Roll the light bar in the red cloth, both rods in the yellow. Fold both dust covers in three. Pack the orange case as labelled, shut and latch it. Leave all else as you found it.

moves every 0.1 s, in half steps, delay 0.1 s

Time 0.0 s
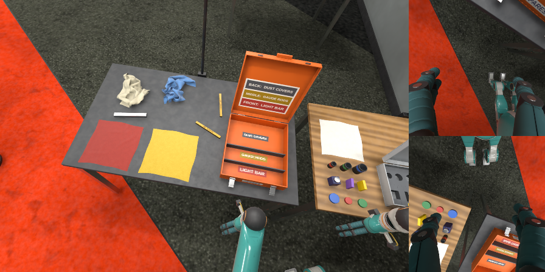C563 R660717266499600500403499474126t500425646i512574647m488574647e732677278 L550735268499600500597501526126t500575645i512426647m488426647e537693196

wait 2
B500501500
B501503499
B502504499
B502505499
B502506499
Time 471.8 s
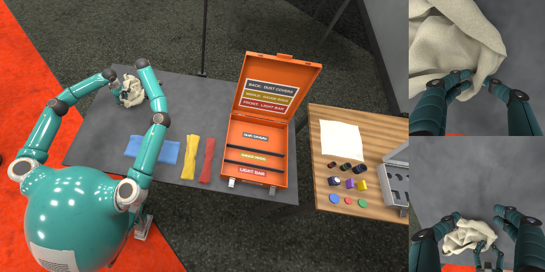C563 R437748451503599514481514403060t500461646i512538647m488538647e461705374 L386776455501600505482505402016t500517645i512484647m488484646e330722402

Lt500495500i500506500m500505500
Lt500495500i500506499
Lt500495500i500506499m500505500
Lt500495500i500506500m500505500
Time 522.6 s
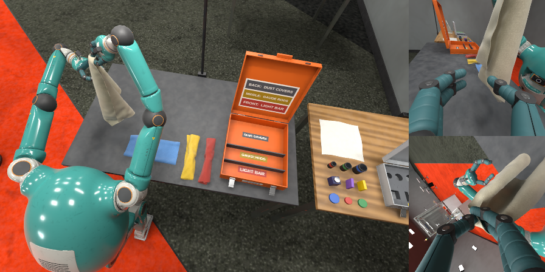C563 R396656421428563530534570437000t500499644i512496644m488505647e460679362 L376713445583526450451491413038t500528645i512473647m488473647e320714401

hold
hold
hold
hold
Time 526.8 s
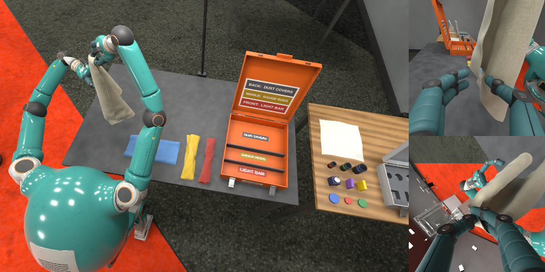C563 R396656421428563530534570437000t500499644i512496644m488505647e460679362 L386714433585527455456492411028t500523645i512478646m488478646e301728400

L523500495
L520502495
L512500497
hold
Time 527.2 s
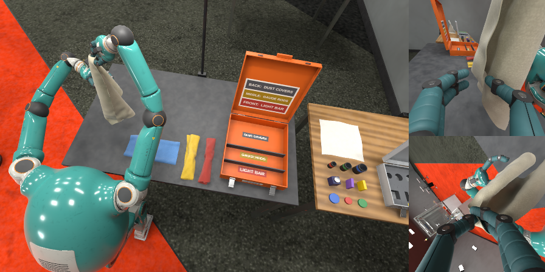C563 R396656421428563530534570437000t500499644i512496644m488505647e460679362 L390714432585527455455492411028t500523645i512478646m488478646e303728400

hold
L500500500
hold
hold
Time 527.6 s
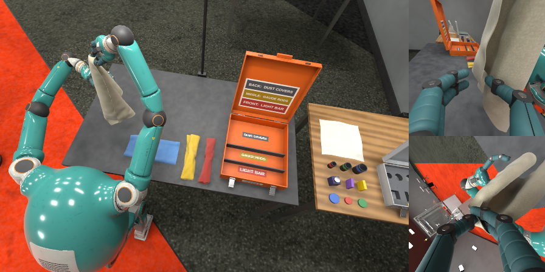C563 R396656421428563530534570437000t500499644i512496644m488505647e460679362 L391714432585527455455492411028t500523645i512478646m488478646e304728400

hold
hold
hold
hold
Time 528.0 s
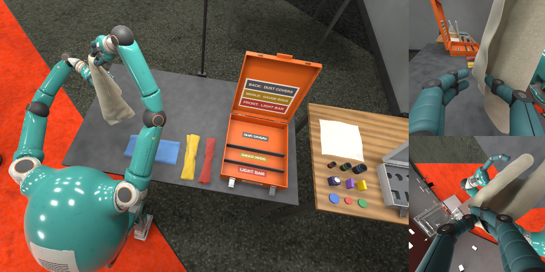C563 R396656421428563530534570437000t500499644i512496644m488505647e460679362 L391714432585527455455492411028t500523645i512478646m488478646e304728400

hold
hold
hold
hold
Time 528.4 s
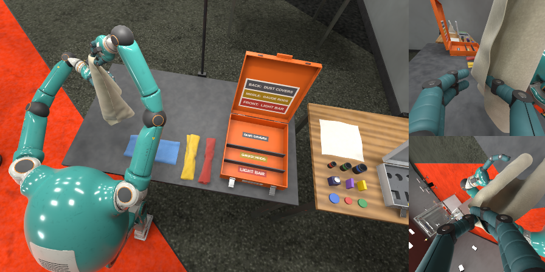C563 R396656421428563530534570437000t500499644i512496644m488505647e460679362 L391714432585527455455492411028t500523645i512478646m488478646e304728400

hold
hold
hold
hold
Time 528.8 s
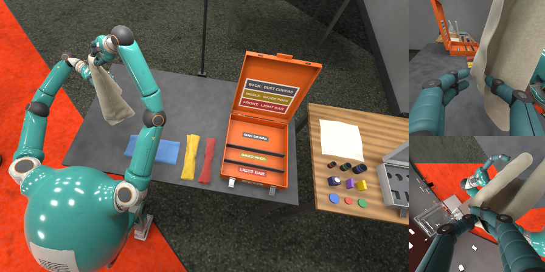C563 R396656421428563530534570437000t500499644i512496644m488505647e460679362 L391714432585527455455492411027t500523645i512478646m488478646e304728400

Lt500498500i500502500m500502500
Lt500495500i500504500m500504500
Lm500504500
Lt500495500i500504500m500504500
Lt500495500i500504500m500504500
Lt500495500i500504500m500504500
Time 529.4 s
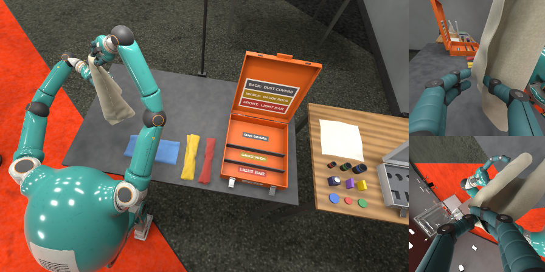C563 R396656421428563530534570437000t500499644i512496644m488505647e460679362 L391714432585527455455492411018t500517645i512482646m488483646e304728400

Lt500495500i500504500m500504500
Lt500495500i500504500m500504500
Lt500495500i500504500m500504500
Lt500495500i500504500m500504500
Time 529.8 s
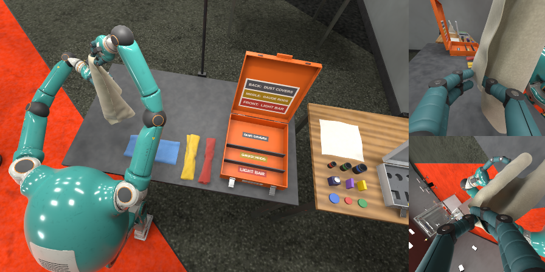C563 R396656421428563530534570437000t500499644i512496644m488505647e460679362 L391714432585527455455492411006t500511645i512487646m488488646e304728400

Lt500495500i500504500m500504500
Lt500495500i500504500m500505500
Lt500495500i500504500m500505500
Lt500495500i500505500m500505500
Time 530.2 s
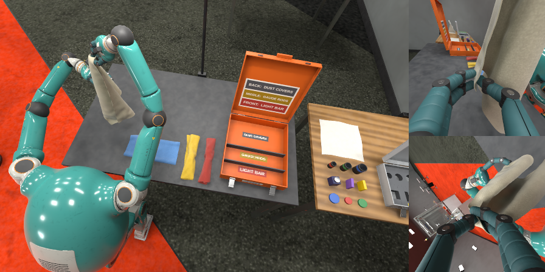C563 R396656421428563530534570437000t500499644i512496644m488505647e460679362 L391714432585527455455492411000t500506646i512491647m488492647e304728400

Li500505500m500506500
Lt500498499i500506499m500507499
Li500507499m500508499
Lt500493497i500505498m500506497
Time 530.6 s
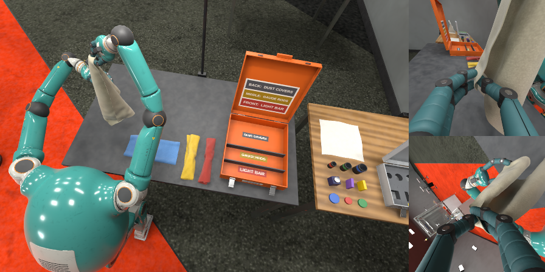C563 R396656421428563530534570437000t500499644i512496644m488505647e460679362 L391714432585527455455492411000t500507647i512494648m488494648e304728400

Lt500481491i500512494m500513493
Lt500471483i500520489m500521488
Lt500468479i500524486m500525486
Lm500524486
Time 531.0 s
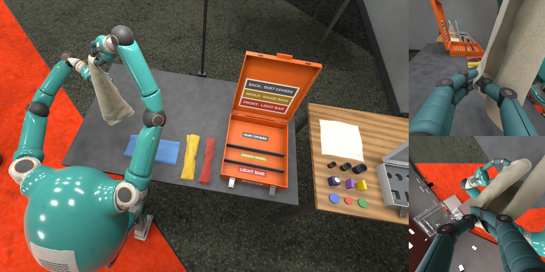C563 R396656421428563530534570437000t500499644i512496644m488505647e460679362 L391714432585527455455492411000t500503646i512495647m488495647e304728400

Li500523487
hold
hold
hold
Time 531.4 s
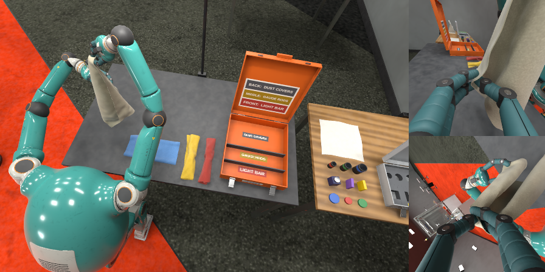C563 R396656421428563530534570437000t500499644i512496644m488505647e460679362 L391714432585527455455492411000t500503646i512496646m488496647e304728400

hold
hold
hold
hold
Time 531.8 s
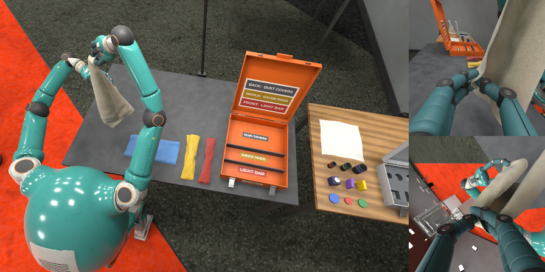C563 R396656421428563530534570437000t500499644i512496644m488505647e460679362 L391714432585527455455492411000t500503646i512496646m488496647e304728400

hold
hold
hold
hold
